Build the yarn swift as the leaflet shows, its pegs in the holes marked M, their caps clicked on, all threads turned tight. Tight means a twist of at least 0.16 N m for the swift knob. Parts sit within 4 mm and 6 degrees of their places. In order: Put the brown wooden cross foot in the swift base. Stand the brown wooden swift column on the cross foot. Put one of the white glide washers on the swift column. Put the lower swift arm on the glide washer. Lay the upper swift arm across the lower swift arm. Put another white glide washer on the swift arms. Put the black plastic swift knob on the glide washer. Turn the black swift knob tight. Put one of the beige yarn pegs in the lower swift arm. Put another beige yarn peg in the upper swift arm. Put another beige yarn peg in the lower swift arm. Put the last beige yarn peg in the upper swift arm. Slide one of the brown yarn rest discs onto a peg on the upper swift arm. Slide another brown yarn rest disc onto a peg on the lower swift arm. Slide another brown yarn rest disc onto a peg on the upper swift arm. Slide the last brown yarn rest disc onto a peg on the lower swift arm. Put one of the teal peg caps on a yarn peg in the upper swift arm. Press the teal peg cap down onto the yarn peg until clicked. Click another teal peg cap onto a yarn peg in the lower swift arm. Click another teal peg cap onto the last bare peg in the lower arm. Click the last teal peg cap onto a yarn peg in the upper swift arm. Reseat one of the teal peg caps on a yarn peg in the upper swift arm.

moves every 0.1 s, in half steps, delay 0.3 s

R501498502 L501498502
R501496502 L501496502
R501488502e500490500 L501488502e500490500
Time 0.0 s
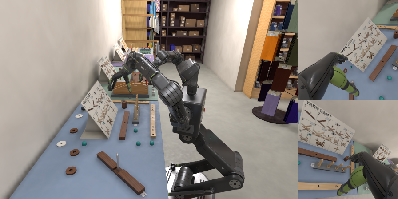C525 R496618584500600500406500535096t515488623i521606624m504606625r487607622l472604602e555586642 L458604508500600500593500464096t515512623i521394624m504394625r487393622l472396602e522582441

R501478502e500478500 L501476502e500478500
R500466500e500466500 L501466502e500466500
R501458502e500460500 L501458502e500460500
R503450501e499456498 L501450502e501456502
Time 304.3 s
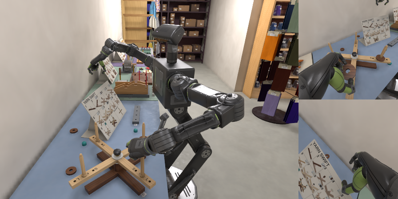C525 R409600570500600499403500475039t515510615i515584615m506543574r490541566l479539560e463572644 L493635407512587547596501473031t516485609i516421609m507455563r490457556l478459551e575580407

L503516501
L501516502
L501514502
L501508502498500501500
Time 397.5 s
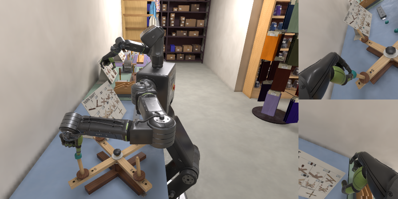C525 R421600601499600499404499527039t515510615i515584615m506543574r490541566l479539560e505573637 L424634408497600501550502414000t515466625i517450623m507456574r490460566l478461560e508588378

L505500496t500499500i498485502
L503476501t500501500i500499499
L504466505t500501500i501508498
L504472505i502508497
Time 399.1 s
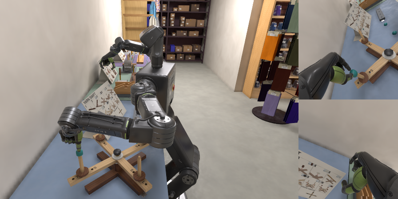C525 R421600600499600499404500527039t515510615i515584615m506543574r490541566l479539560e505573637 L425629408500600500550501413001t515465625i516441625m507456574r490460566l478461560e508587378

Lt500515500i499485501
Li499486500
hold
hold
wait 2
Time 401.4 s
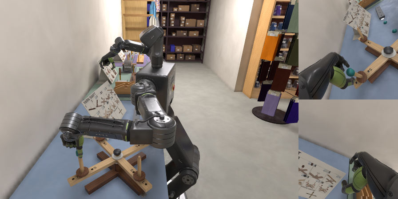C525 R421600600499600499404500527039t515510615i515584615m506543574r490541566l479539560e505573637 L426635408500600500550500413023t515480625i515427625m507456574r490460566l478461560e509588378

Li500504500
Lt500495500i500504500
Lt500495500i500504500
Lt500495500i500504500
Lt500499500i500501500
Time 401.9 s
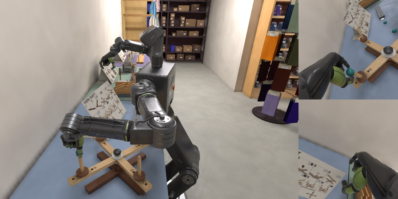C525 R421600600499600499404500527039t515510615i515584615m506543574r490541566l479539560e505573637 L426635408500600500550501413015t515474625i515430625m507456574r490460566l478461560e509588378

Lt500495498i501505498m500500499r500500499l500500499
Lt501491497i502510497m500500497r500500497l501500497
Lt501489496i501511497
Lt501489497m500500497r500500497l501499497
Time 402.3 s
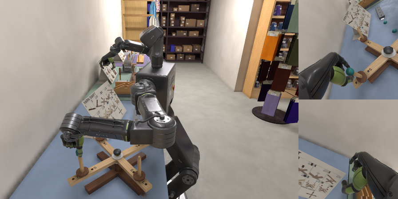C525 R421600600499600499404500527039t515510615i515584615m506543574r490541566l479539560e505573637 L426635408500600500550501413013t515472625i515432626m507456574r490460566l478461560e509588378

Lm500500497r500500497l501499497
Lt501490498m500500497r500500497
Lm500500497r500500497l500500498
Lm500500497r500500497l500500498
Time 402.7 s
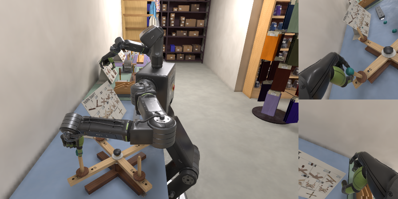C525 R421600600499600499404500527039t515510615i515584615m506543574r490541566l479539560e505573637 L426635408500600500550501413011t515470624i515433625m507456571r490460563l479461556e509588378

hold
L501496502m500500497r500499498l500499498
L500494500
L500490500
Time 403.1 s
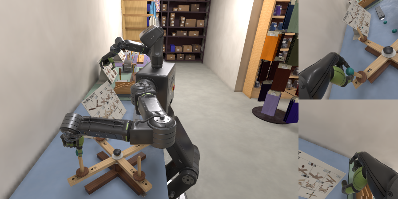C525 R421600600499600499404500527039t515510615i515584615m506543574r490541566l479539560e505573637 L426635408500600500550501413011t515471624i515433625m507456567r491460559l479460553e509588378

L501490502m500499498r499499499l500499499
L501492502
hold
Li502510498r500499499
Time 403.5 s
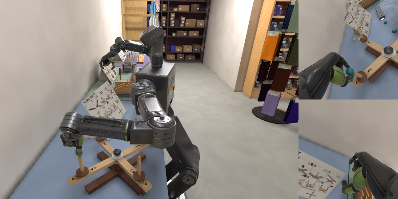C525 R421600600499600499404500527039t515510615i515584615m506543574r490541566l479539560e505573637 L426634408500600500550501413011t515471624i515433625m507456564r491459558l479459552e509587378

hold
hold
L503490501
L501478502
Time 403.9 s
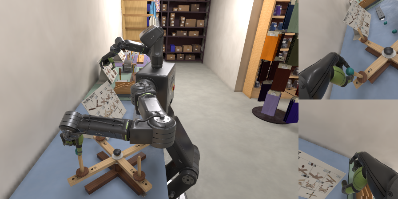C525 R421600600499600499404500527039t515510615i515584615m506543574r490541566l479539560e505573637 L426633408500600500550501413012t515471624i515433625m507455563r490458556l478458551e509587378

L497474503
L491480503
L491490503
hold
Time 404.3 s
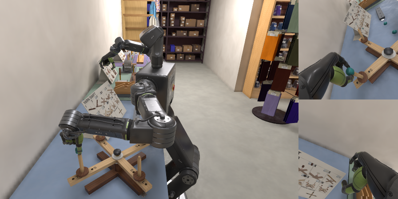C525 R421600600499600499404500527039t515510615i515584615m506543574r490541566l479539560e505573637 L425631408499600500550501413012t515471624i516433625m507455563r490458556l478458551e508587378

hold
hold
L508504497
L513510495501500502500
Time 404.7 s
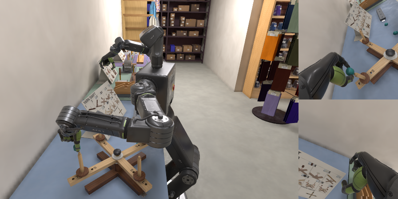C525 R420600600499600499404500527039t515510615i515584615m506543574r490541566l479539560e505573637 L424629408500600500550501413012t515471624i516433625m507455563r490458556l478458551e507587378

L509514497
L504516501
L503516501
L501518502
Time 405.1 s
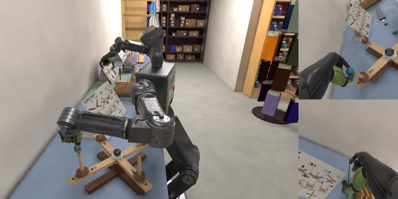C525 R421600600499600499404500527039t515510615i515584615m506543574r490541566l479539560e505573637 L425631408499600501550501413012t515471624i516433625m507455563r490458556l478458551e509587378

L501518502
L503516501e502510499
hold
hold
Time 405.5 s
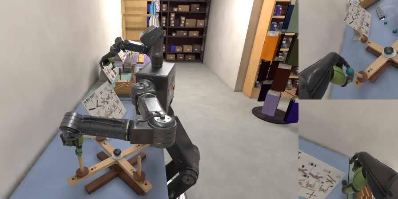C525 R421600600499600499404500527039t515510615i515584615m506543574r490541566l479539560e505573637 L426635408499600501550501413012t515471624i516433625m507455563r490458556l478458551e509587378

L500498500
hold
Lt501492498i501507498r500499500
Lt500497499i500503499
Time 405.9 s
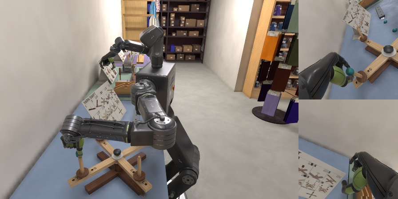C525 R421600600499600499404500527039t515510615i515584615m506543574r490541566l479539560e505573637 L426636408499600501550501413012t515471624i516433625m507455563r490458556l478458551e509589378

Lt500501500i500499500r500501500
Lt500503500i500498500r500501500
Li500498500
hold
L501498502t500502500i500501500m500500502r500500501l500501501
L501496502t500502500i500501500m500501505r500501502l500501504
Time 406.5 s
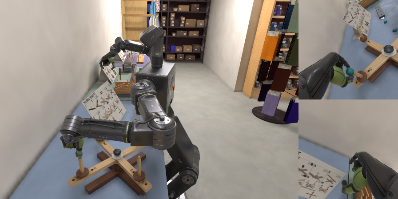C525 R421600600499600499404500527039t515510615i515584615m506543574r490541566l479539560e505573637 L426636407499600501550501413015t515473624i515431625m507455563r490459556l478458551e509589378

L501492502m500500506r500501506l500501503
L503484501i500499500m500500506r500501504l501501506
L503476501t500501500m499500506r500500503
L503474501m499500502r500500502
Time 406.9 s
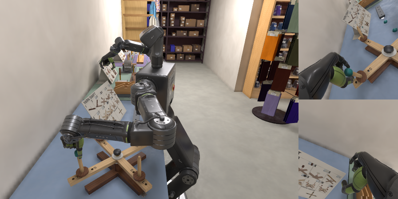C525 R421600600499600499404500527039t515510615i515584615m506543574r490541566l479539560e505573637 L426636408499600501550501413016t515475624i515431625m507456566r490459558l478459553e509588378

L501476502m500500502r500500502l500500502
L500484500m500500502r500500502
Lm500500502r500500502l500501501
Lr500500502
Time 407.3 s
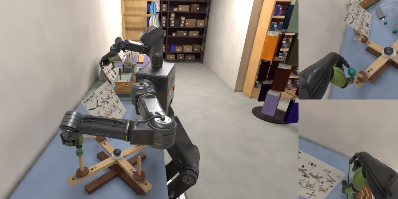C525 R421600600499600499404500527039t515510615i515584615m506543574r490541566l479539560e505573637 L426632408499600501550501413018t515476624i516430625m506456572r490460563l479460558e509588378

Lm500500501r500500502
hold
Lt500499500i499499500
L501498502t500489500i500510500
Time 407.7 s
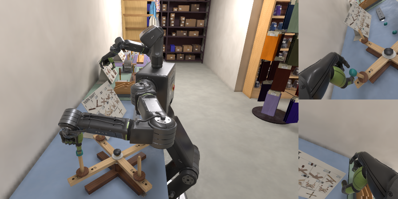C525 R421600600499600499404500527039t515510615i515584615m506543574r490541566l479539560e505573637 L426631407499600501550501413018t515476624i515430625m506456574r490460565l479461559e509588378

hold
L501496502t500494500i501511500
Lt501490497i501510497m500500499r500500499l500500499
L501498502t500498500i500502500m500501500r499500500l500499500
Lt501488496i502511496m500500499r500500499l500499499
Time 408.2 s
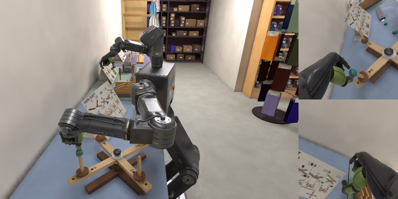C525 R421600600499600499404500527039t515510615i515584615m506543574r490541566l479539560e505573637 L426631408499600501550501413005t515467624i515438625m506456574r490460566l479461559e509588378

Lt503479491i504520491m500500497r500500497l501499498
Lt500497499i500503499m500500499r500499500l501500500
Lm500500499r500500499l500500499
L501498502t500503501i499497501m500500502r500500502l500501502
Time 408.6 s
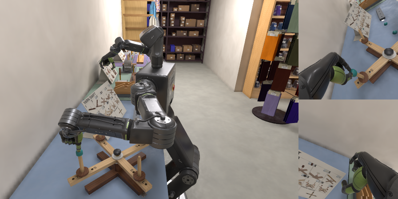C525 R421600600499600499404500527039t515510615i515584615m506543574r490541566l479539560e505573637 L425630408499600501550501413000t516459622i517447623m506456574r490460565l478460559e509588378

L501496502t501495499i501504499m500500499r500500499l500500499
Lt500501501i499497501m500500501r500500501l500500501
L501500502t500496499i500503499m500500499r500500499l500500499
L501508502t500506502i499495502m500500502r500500502l500500501
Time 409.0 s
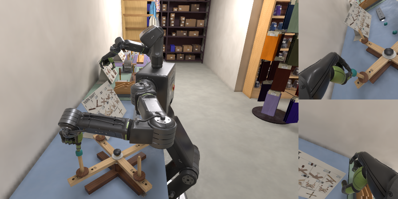C525 R421600600499600499404500527039t515510615i515584615m506543574r490541566l479539560e505573637 L425630408499600501550501413000t515460623i517446624m506456573r490460565l479461559e509588378

L500514500
L499518498
L497518499i500497501
L499522498
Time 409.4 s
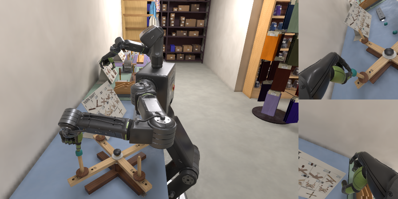C525 R421600600499600499404500527039t515510615i515584615m506543574r490541566l479539560e505573637 L425631408499600501550501413000t515461624i516445625m506456573r490460565l478461559e509588378

L499524498i499495502
L501524497499500498500i499493502
L503526497i498490503
L502526495i498487503
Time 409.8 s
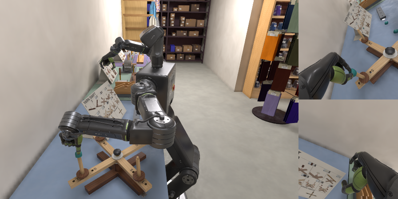C525 R421600600499600499404499527039t515510615i515584615m506543574r490541566l479539560e505573637 L425633408498600501550502413000t515465625i517447624m506456574r490460566l478461559e508588378

L502526495t500499499i498485504
Li497484504
Li497483505
Li497483505
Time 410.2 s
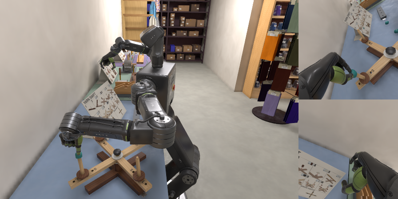C525 R421600601499600499404499527039t515510615i515584615m506543574r490541566l479539560e505573637 L424634408497600502550503414000t515465625i517449623m506456574r490460566l478461559e508588378

Li497483505
Li498484503
L502528495i498486502
hold
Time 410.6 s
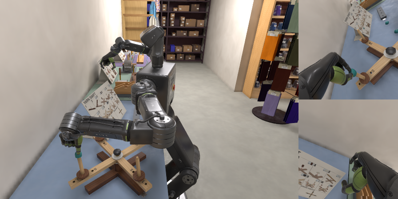C525 R421600601499600499404499527039t515510615i515584615m506543574r490541566l479539560e505573637 L424633408497600502550503414000t515464624i516443625m506456574r490460566l478461559e508588378

Li498489502
Lt500500501i499491502
hold
Li499492502
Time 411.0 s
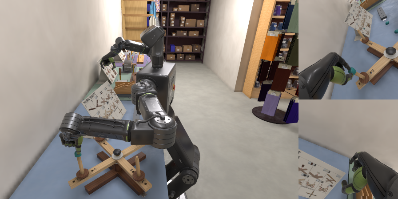C525 R421600600499600499404499527039t515510615i515584615m506543574r490541566l479539560e505573637 L425633408497600503550504414002t515464624i515438626m506456574r490460566l478461559e509588378

L502524495i499493502
L504522492
L503518490i499494501
L503516490i499496501
L502516489i500498500
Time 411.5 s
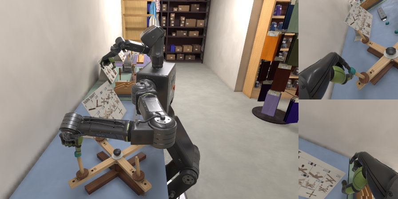C525 R421600601499600499404499527039t515510615i515584615m506543574r490541566l479539560e505573637 L425633408497600503550504414003t515464625i515438627m506456574r490460566l478461559e509588378

L504516488i500499500
L503518490i500501500
L504518492i500502500
Li500501500
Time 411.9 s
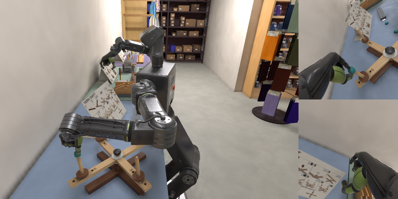C525 R421600600499600499404499527039t515510615i515584615m506543574r490541566l479539560e505573637 L425633406497600502550503414004t515464625i515436627m506456574r490460566l478461559e509588378

Li500499500
Li500498500
hold
Li499496501
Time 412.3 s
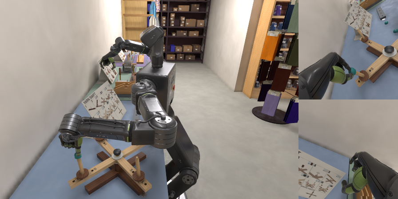C525 R421600600499600499404499527039t515510615i515584615m506543574r490541566l479539560e505573637 L425633406497600502550503414000t515464625i516442626m506456574r490460566l478461559e509588378

Li499495501
L503514497499500496500i499494502
L501514497502500493500i499493502
L501514496504500492500
L501514496505502490500i499493502
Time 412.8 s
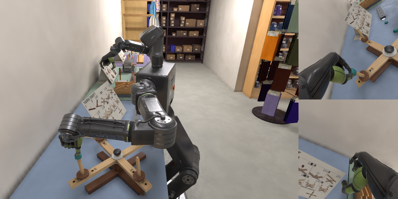C525 R421600600499600499404500527039t515510615i515584615m506543574r490541566l479539560e505573637 L425633406498600502550503414000t515464625i516444624m506456574r490460566l478461559e509588378

L501514497505502490500i499492502
L501514497505500490500
L501516497504500492500
Li499493502
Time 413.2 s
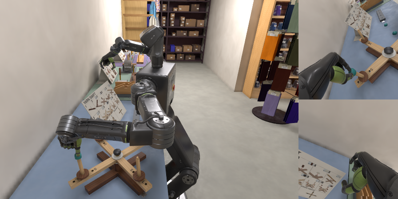C525 R421600600499600499404499527039t515510615i515584615m506543574r490541566l479539560e505573637 L425633405502600506550504413000t515464625i516443625m506456574r490460566l478461559e506588378

L503518497499500496500
L503520497
hold
Li499493502
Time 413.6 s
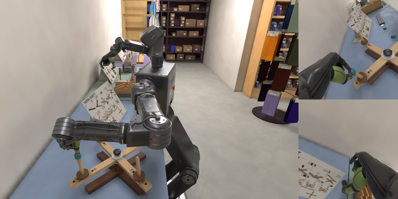C525 R421600600499600499404500527039t515510615i515584615m506543574r490541566l479539560e505573637 L425634405505599509550505414000t515464625i516442625m506456574r490460566l478461559e505588378

L503520497
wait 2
L504512499
L504504499
L506496500i499493502
L508490504
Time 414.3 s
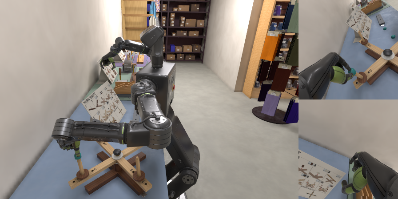C525 R421600600499600499404499527039t515510615i515584615m506543574r490541566l479539560e505573637 L425634405505599509551505414000t515464625i516442625m506456574r490460566l478461559e505588377

L511486507494500502500i499498501
L511486509492500507500i500501500
L509484508489500510500i500503499
L506486504491500511500i501504499
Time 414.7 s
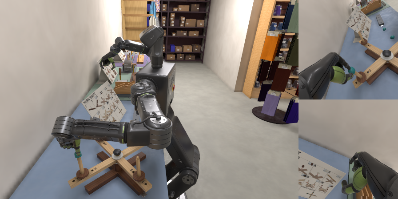C525 R421600600499600499404500527039t515510615i515584615m506543574r490541566l479539560e505573637 L426632405506599508551504414004t515464625i515435627m506456574r490460566l478461559e507588378

L503490503494500508500i501504499
Li501503499
hold
Li500501499
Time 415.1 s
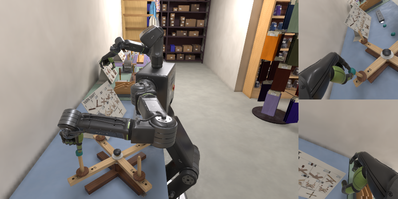C525 R421600600499600499404500527039t515510615i515584615m506543574r490541566l479539560e505573637 L427629406499600502550502414002t515464625i515439627m506456574r490460566l478461559e511588379

hold
hold
hold
hold
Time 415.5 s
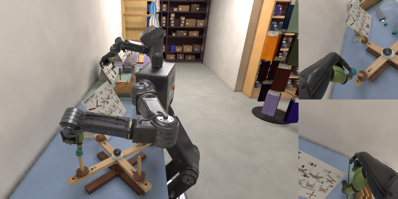C525 R421600600499600499404500527039t515510615i515584615m506543574r490541566l479539560e505573637 L427629406498600501550502414001t515465625i516442625m506456574r490460566l478461559e511587379

Lt500507499i499493500
Lt500515499i499485500
Lt500514500
hold
hold
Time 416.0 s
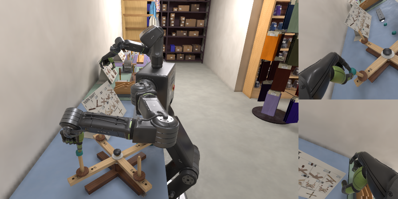C525 R421600600499600499404500527039t515510615i515584615m506543574r490541566l479539560e505573637 L427629406498600501550502414005t515467624i516439625m506456574r490460566l478461559e511587379

hold
hold
hold
hold
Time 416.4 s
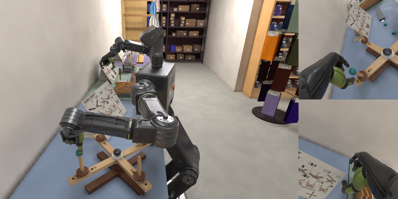C525 R421600600499600499404500527039t515510615i515584615m506543574r490541566l479539560e505573637 L427629406498600501550502414023t515480625i515427625m506456574r490460566l478461559e511587379

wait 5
L501500502
L499508503499500498500
L496516506
L496518508499500498500
L496518508
L496518508
L496514506499500498500
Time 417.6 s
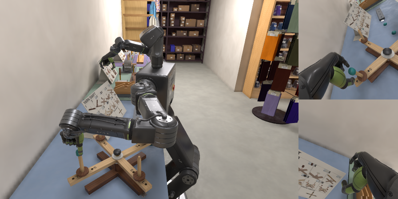C525 R421600600499600499404500527039t515510615i515584615m506543574r490541566l479539560e505573637 L426631407500600501550501414023t515480625i515427625m506456574r490460566l478461559e510587378

L498508505
hold
hold
Lt500497500i500501500
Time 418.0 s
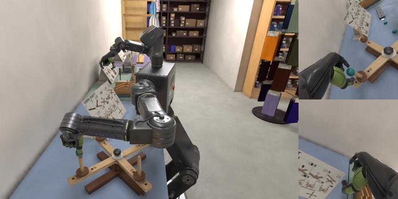C525 R421600600499600499404500527039t515510615i515584615m506543574r490541566l479539560e505573637 L425635408501600501550500414023t515480625i515427625m506456574r490460566l478461559e508587378

Lt500493500i500504500
hold
Lt500494500i500504500
Lt500495500i500504500
Lt500495500i500504500
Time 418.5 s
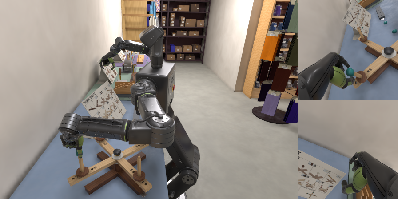C525 R421600600499600499404500527039t515510615i515584615m506543574r490541566l479539560e505573637 L425635408501600501550500414018t515475625i515429625m506456574r490460566l478461559e508587378

Lt500500499i500501500
Lt500496499i500504499m500500499r500500499
Lt500492498i501509498m500500497r500500497l501500498
Lt501488497i502511497
